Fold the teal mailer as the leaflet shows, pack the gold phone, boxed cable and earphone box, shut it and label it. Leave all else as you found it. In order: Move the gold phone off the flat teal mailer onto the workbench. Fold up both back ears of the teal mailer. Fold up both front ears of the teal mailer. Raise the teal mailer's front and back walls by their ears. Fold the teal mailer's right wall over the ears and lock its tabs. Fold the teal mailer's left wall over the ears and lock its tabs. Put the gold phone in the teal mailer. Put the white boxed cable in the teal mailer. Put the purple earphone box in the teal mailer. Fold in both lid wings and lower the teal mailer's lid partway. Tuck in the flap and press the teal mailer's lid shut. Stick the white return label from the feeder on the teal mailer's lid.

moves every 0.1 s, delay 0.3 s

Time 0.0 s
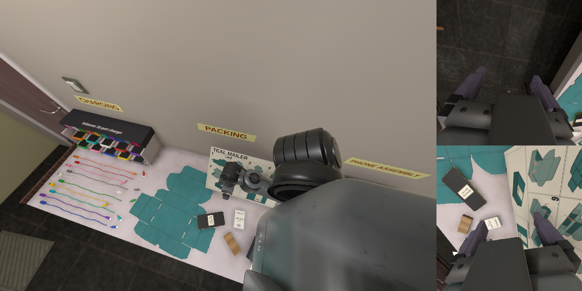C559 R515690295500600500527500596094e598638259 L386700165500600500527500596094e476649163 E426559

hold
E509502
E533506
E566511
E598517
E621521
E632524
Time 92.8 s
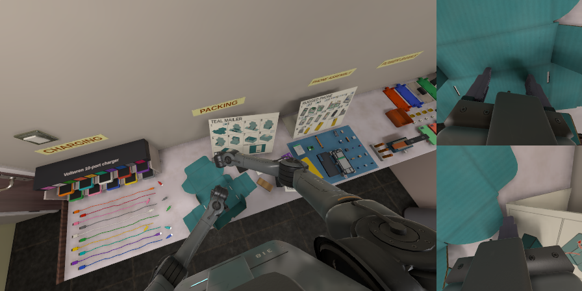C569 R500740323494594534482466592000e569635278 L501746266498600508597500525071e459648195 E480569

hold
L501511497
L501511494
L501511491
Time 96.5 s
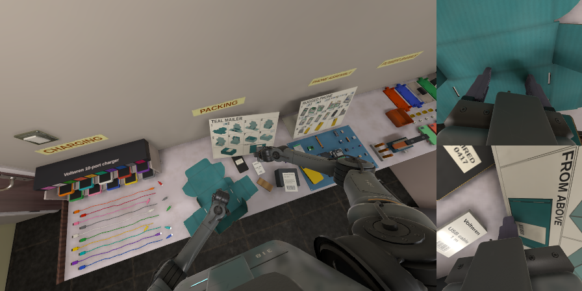C569 R567741332496594534490466593000e612621275 L502746261498600508597500525071e459649191 E480569

R504500512
R503500507
hold
hold
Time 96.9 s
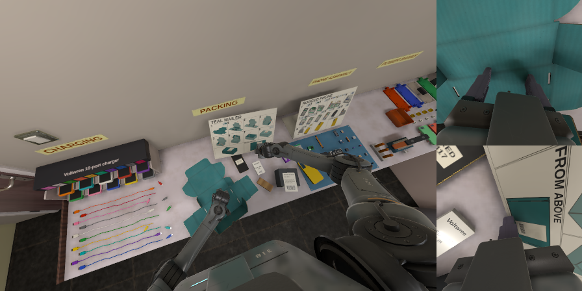C569 R569741338496594534490466593000e610621276 L502746261498600508597500525071e459649191 E480569

hold
hold
R501500501
R501500501
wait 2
R502493489500501500500 L500495500
R501487478499502500500 L499485500501499499486
R493490472497506501500 L497481499500498499500
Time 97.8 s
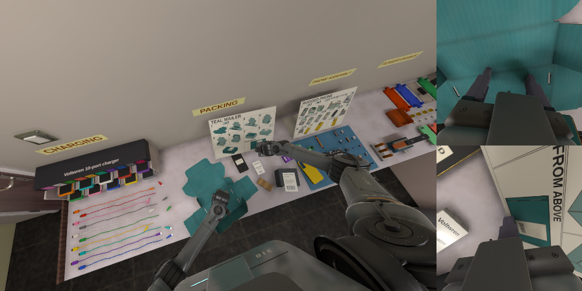C569 R569741339496594534490466593000e610621277 L502746261498600508597500525071e459649191 E480569

R481495472496511503500 L492483498498497499500
R473497471495514503500 L485484498497494497500
R470498468493516503500 L481484495496491496500
R468498466493517504500 L477483494495489496500
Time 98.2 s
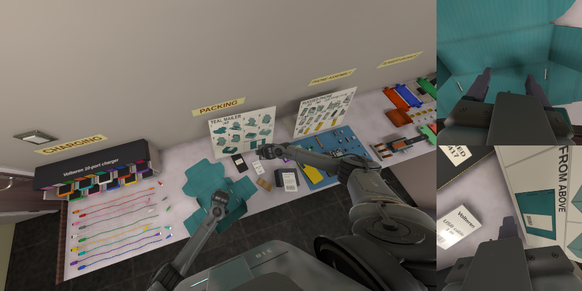C569 R567737330498595532497468595000e616620273 L501740261499600508596499527062e456649188 E480569

R468498466493517504500e489513493 L476482495495489495500
R469498466492517503500 L475482495495489495500
R468498467493517503500 L473483495495489495500
R466499466493517504500 L470488493495491496500
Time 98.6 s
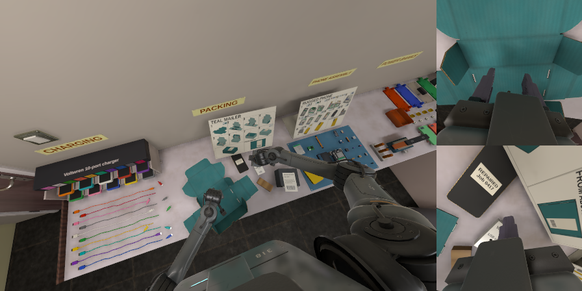C569 R554735316499597523522478595000e612625269 L492732259504600501591496540057e456648179 E480569

R465501465493517504500 L467494489496494498500
R461504466493515503500 L464499489498497499500
R461507468494513503500 L466503489
R475505481497508502500 L479503492
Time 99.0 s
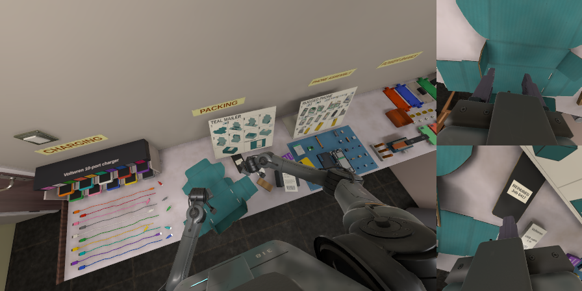C569 R539735301498599512548490587000e605633263 L479726256512599495584493554057e461647172 E480569

R493502494
R502500501
hold
hold
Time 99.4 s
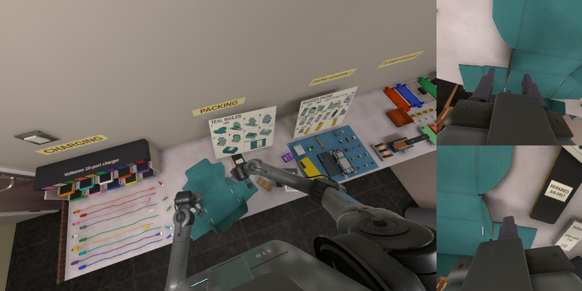C569 R526737290496600506561498579000e598638259 L468726252512599494583493555057e463646169 E480569

hold
R500500501
L500501499
R499500500
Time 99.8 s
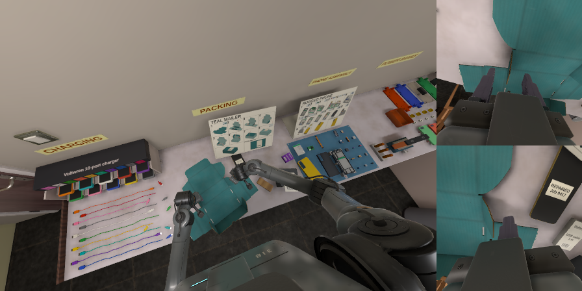C569 R526737290496600506561498579000e598638259 L468726252512599494583493555057e463646169 E480569

hold
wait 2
L501514500495500496474
L503528500489501492500
L506530500486501490500
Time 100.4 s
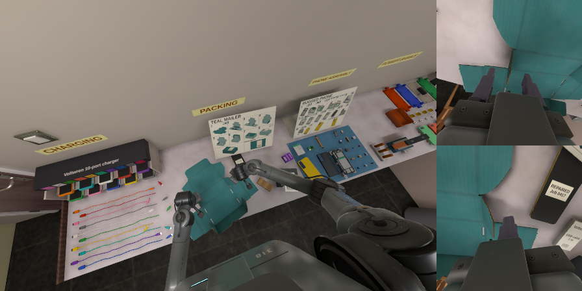C569 R526737290496600506561498579000e598638259 L468727252512599494583493555057e463646169 E480569

L505526498487501491500
L503515497492501495500
L501504499
hold
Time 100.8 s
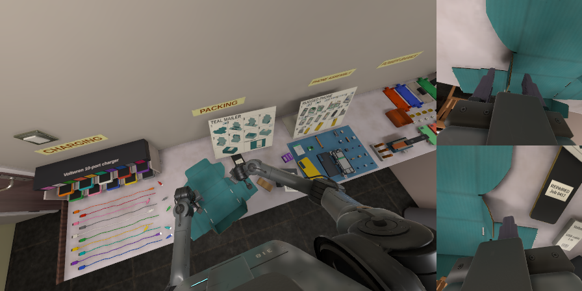C569 R526737290496600506561497579000e598638259 L470738252524595478583492555045e469647185 E480569

L500500500500500500470
L500500500
hold
hold
